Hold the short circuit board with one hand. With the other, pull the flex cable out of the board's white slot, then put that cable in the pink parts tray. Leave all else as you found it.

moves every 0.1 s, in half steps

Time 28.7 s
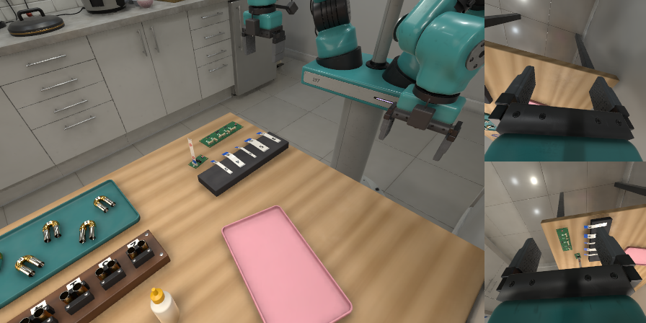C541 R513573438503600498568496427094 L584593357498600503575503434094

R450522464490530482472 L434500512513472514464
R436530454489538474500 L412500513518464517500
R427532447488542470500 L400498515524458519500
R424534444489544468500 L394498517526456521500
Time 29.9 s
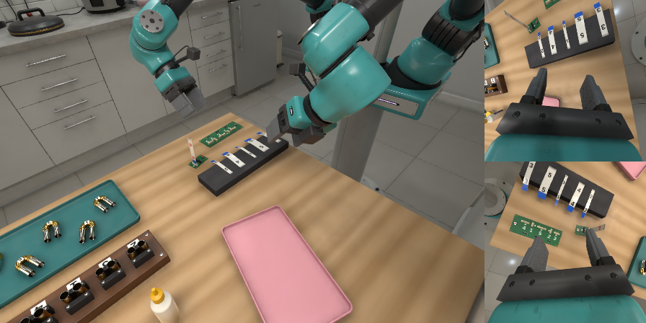C541 R465594403555574461467476409066 L517592367448576539585540534058

R445534449506530462500 L403496514539470508500
R462534452506526462500 L405496513541472507500
R486542452506524462500 L401496515544472506500
R506542456506520468500 L400500515546472505500
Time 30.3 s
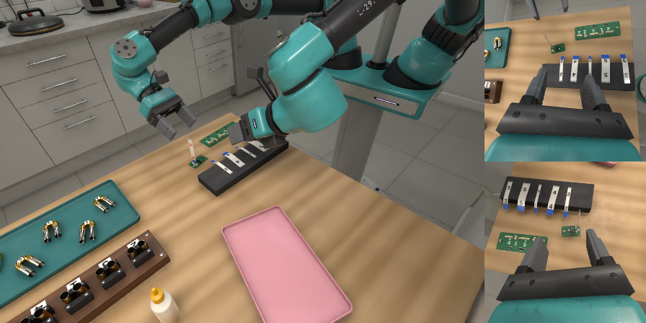C541 R458602393565559453445493416066 L496591370436560548573528562058

R514534468505514477500 L400506517548474505500
R512518481502508487500 L408514517546478503500
R506506492 L424526518541482503500
R501502497 L442534516534486501500
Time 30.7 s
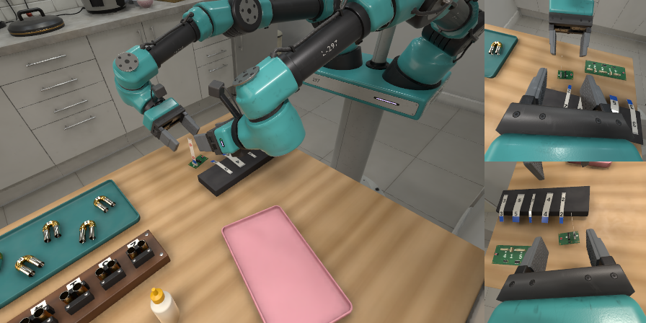C541 R460606389568554450441500419066 L477595374427543554562506578058

L462528511523492500500
L479518505513496502500
L492508501
hold
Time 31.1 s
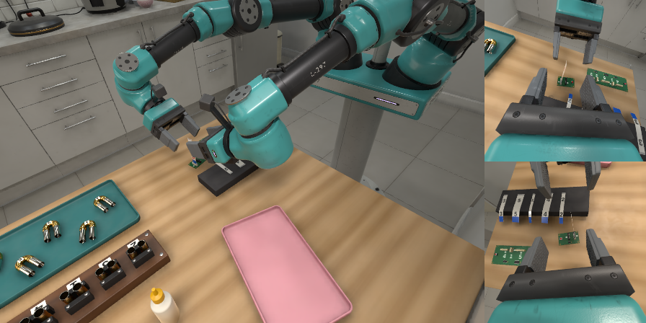C541 R460606389567555450441499419066 L473598375426538555560500580058

hold
hold
R505508496 L495506504500498500460
R510516492 L490514508500498500460
R516528486 L482526515500500500463
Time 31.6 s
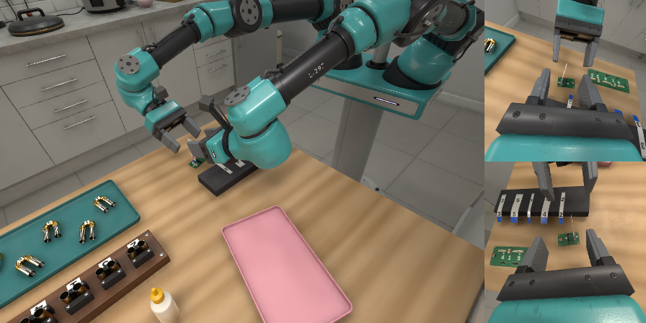C541 R461607388567555450441499419066 L472600376425538555559500581044

R521538482502502499500 L475532519
R523540480 L473528520
R519534483 L474516517
R515526488 L478510516
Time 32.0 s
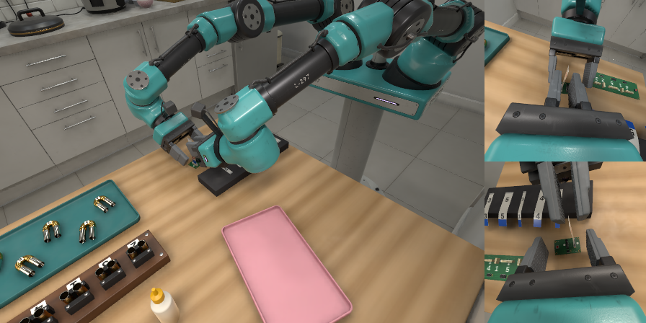C541 R466615384567555450440500420066 L467605380425538555559500581016

R510518492 L484506514
R505508496
L498500501
hold
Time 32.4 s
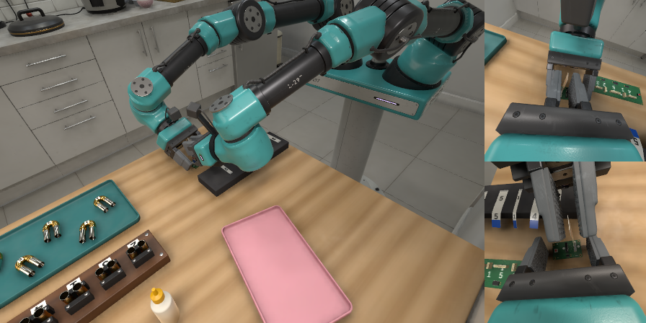C541 R467618383567555450440500420066 L465606381425538555559500581016

R500500500500500500460
R500500500500500500460
R500500500500500500460
R500500500500500500460
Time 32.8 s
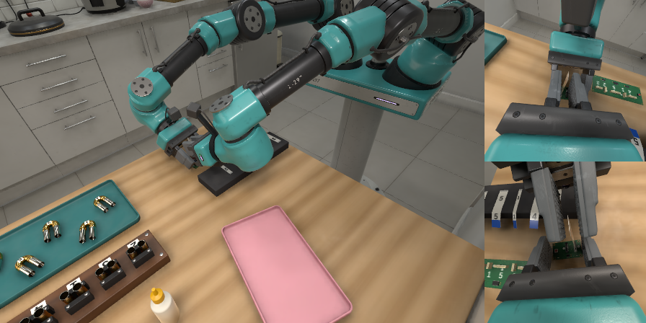C541 R467618383567555450440500420050 L464606381425537555559500581016

R500500500500500500490
R500500500500500500490
R500500500500500500490
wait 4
L500500500500500500484
hold
hold
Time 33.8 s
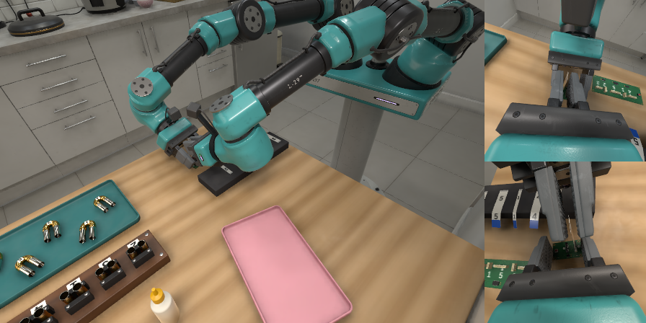C541 R467618383567555450440500420049 L464606381425537555559500581006

hold
hold
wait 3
L500498500
L500496500
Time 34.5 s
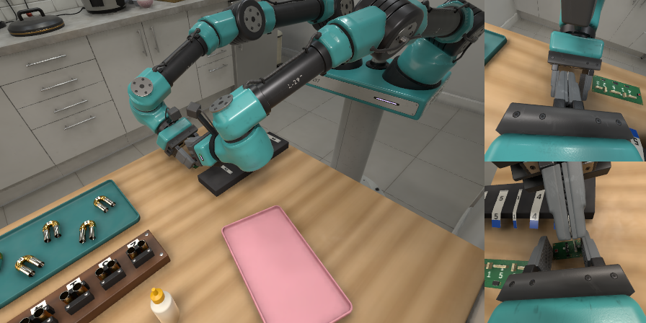C541 R467618383567555450440500420049 L465606381425538555559500581000

L500494500
L500494500
R500502500500500500500 L499492498
L499492498
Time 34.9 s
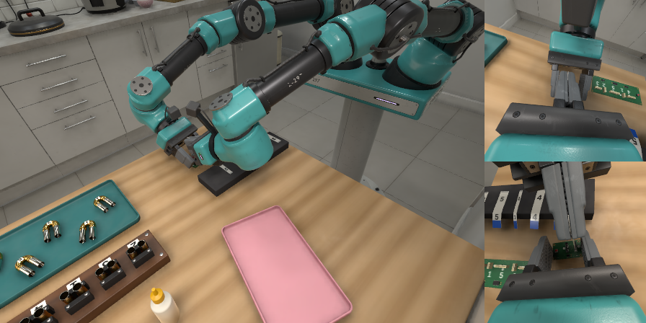C541 R467617383567554450440500420049 L464605381425538555559500581000

L500490500
L500490500
L500490500
L500496500
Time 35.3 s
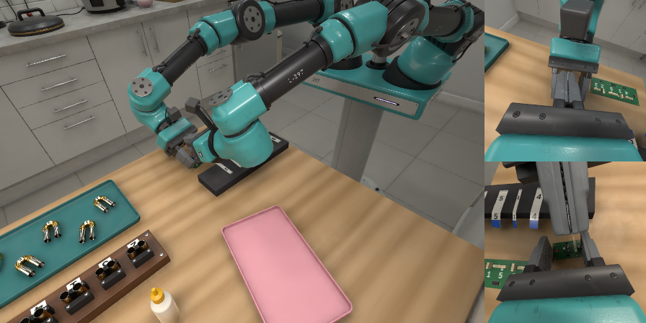C541 R467618383567555450440500420049 L464603381425538555559500581000

L500496500
hold
hold
hold
R500500500500500500521 L509494495496500501500
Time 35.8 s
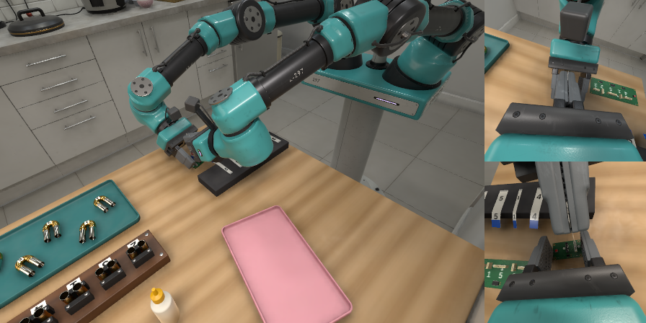C541 R467618383567555450440500420049 L464603381425537555559500581000

L520486485490500501500
L538472468480502503500
L550464455469504502500
L556470443459504504500
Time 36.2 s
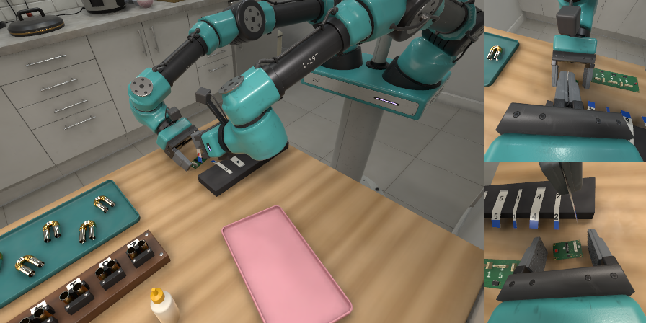C541 R467618383567555450440500420070 L472597375425544550560513579000

L556484434453508504500
R497494503 L552500429450510502500
R492484507 L547510429447510499500
R487474513 L543514428448512497500
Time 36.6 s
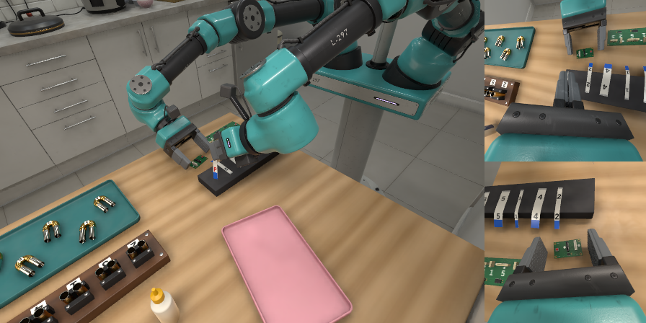C541 R466616384567555450440500420070 L484596360427559535564542564000

R484468516 L543514428448514497500
R482460523 L545514428448516497500
R480452528 L545514428451518493500
R478444535 L545514428450518490500
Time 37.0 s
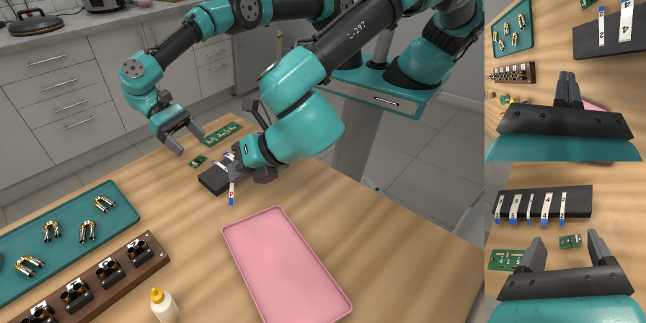C541 R463607389567555450440500420070 L494599344433571519573559536000

R479440539 L545514428449520488500
R481442536 L545514428451520487500
R485454530 L545518428455520486500
R491466522 L544520430456522483500
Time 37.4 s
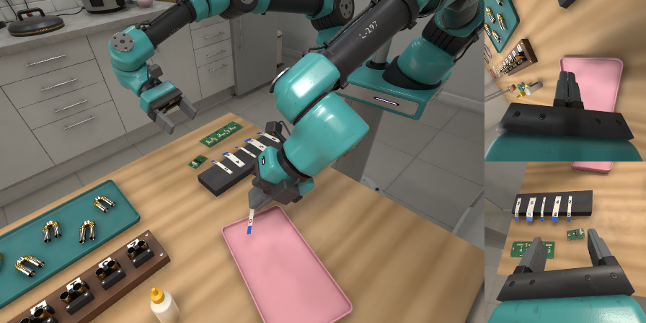C541 R459596397567555450440500420070 L504603328442581501581558502000

R494480513 L541524435460520482500
R498492505 L536534443468516486500
L529542454475514488500
L521548469484508491500
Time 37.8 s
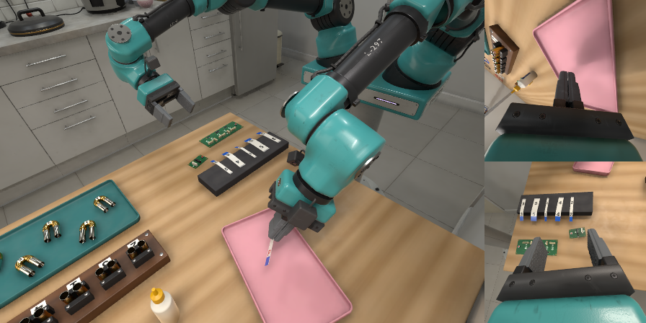C541 R458593398567555450440500420070 L512609316450586488586546477000

L514546480492504494500
L508540487495502498500
L506530492496502499500
L504516494
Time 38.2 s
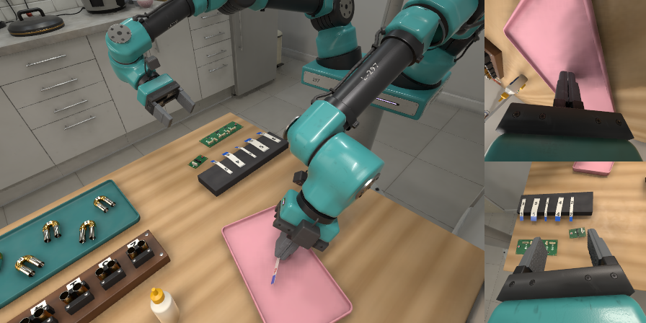C541 R458593398567555450440500420070 L514618313452587485586543472000

hold
R498500501
hold
L500500500500500500516
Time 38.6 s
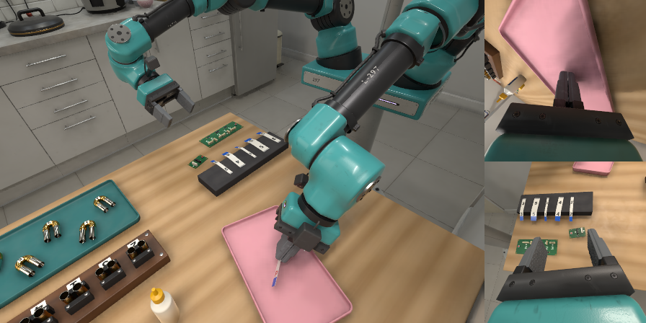C541 R458593398567555450440500420070 L515618312452586485586543472000

L500498500
L500496500
L500494500
L500494500
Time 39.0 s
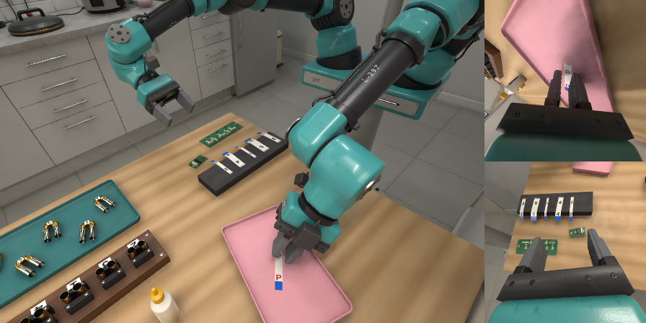C541 R458593398567555450440500420070 L515618312452586485586543472016

L501486502
L503474503500500500540
L508452504500500500540
L515436507500500500540
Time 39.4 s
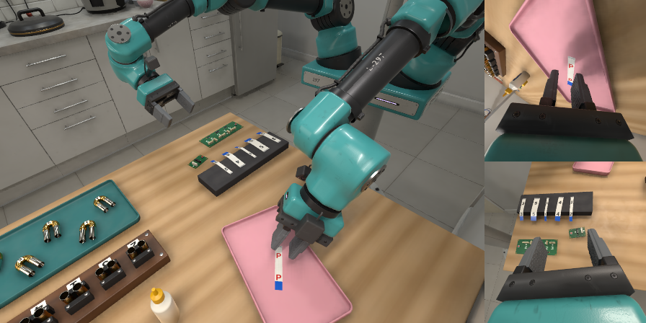C541 R458593398567555450440500420070 L516612313452586485586543472030

L526424514
L536422524
L541426526
L540434524
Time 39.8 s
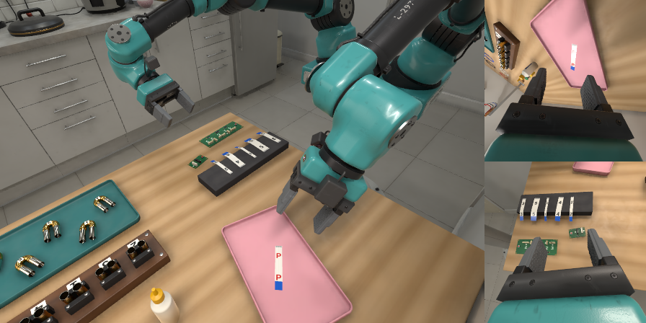C541 R458593398567555450440500420070 L523595318452586484586543472061

L529454517
L517472511
L506490504
hold
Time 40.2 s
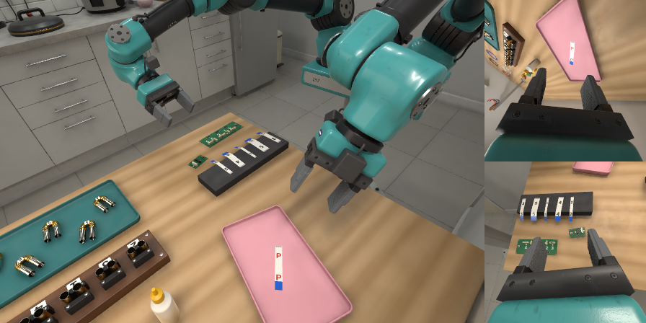C541 R458593398567555450440500420070 L527588320452586484586543472061

hold
L500500500
hold
hold
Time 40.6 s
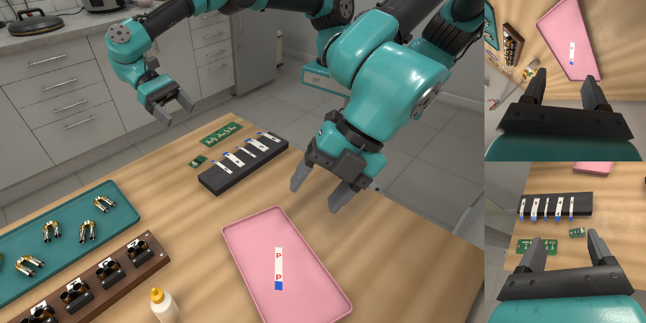C541 R458593398567555450440500420070 L527588320452586485586543472061

hold
hold
hold
hold
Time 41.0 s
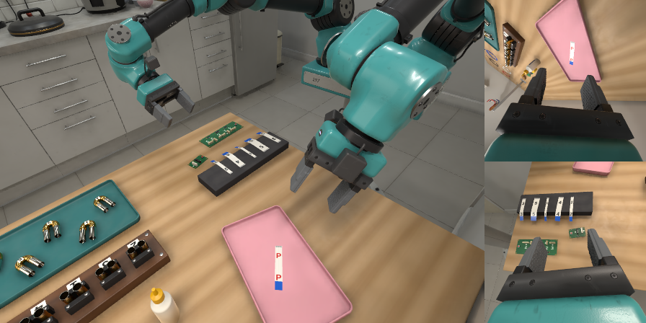C541 R458593398567555450440500420070 L527588320452586485586543472061

done
